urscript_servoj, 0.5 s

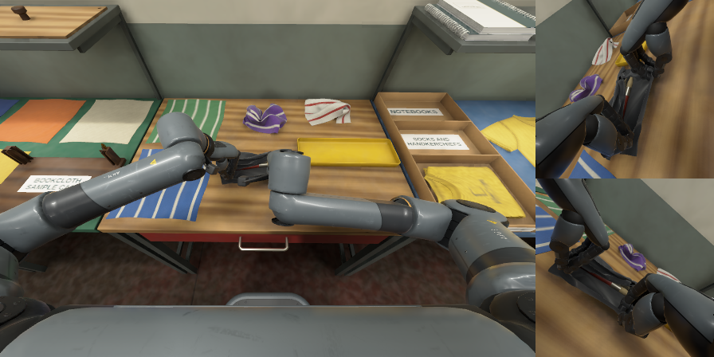R joints 39 41 -67 131 12 -95 83, 460 -21 821, 5 1 -100, 100 1 5, 0, tips 17 43 121, 24 56 124, 6 56 123, -13 52 121. L joints 30 60 -44 130 50 -70 28, 482 118 812, -10 9 -99, -77 62 13, 0, tips 16 -40 124, 24 -49 124, 6 -50 125, -13 -49 121. Torso joints 560. Base. Head 0 55. Camera 122 0 1304, 57 0 -82, 0 -100 0
servoj([0.6840, 0.7212, -1.1681, 2.2876, 0.2094, -1.6540, 1.4519]) # right
rq_move(255) # right
set_thumb([0.017, 0.043, 0.121]) # right
set_index([0.024, 0.056, 0.124]) # right
set_middle([0.006, 0.056, 0.123]) # right
set_ring([-0.013, 0.052, 0.121]) # right
servoj([0.5174, 1.0490, -0.7756, 2.2762, 0.8701, -1.2168, 0.4847]) # left
rq_move(255) # left
set_thumb([0.016, -0.040, 0.124]) # left
set_index([0.024, -0.049, 0.124]) # left
set_middle([0.006, -0.050, 0.125]) # left
set_ring([-0.013, -0.049, 0.121]) # left
set_torso([0.560])
set_base([0.000, 0.000, 0.0000])
set_head([-0.0009, 0.9592])

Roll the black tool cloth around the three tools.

set_thumb([0.018, 0.049, 0.119]) # right
set_index([0.024, 0.051, 0.122]) # right
set_middle([0.006, 0.055, 0.123]) # right
servoj([0.4523, 1.0746, -0.7715, 2.3067, 0.8106, -1.1628, 0.4976]) # left
rq_move(242) # left
set_thumb([0.018, -0.036, 0.124]) # left
set_index([0.024, -0.057, 0.125]) # left
set_middle([0.006, -0.057, 0.124]) # left
set_ring([-0.014, -0.057, 0.121]) # left
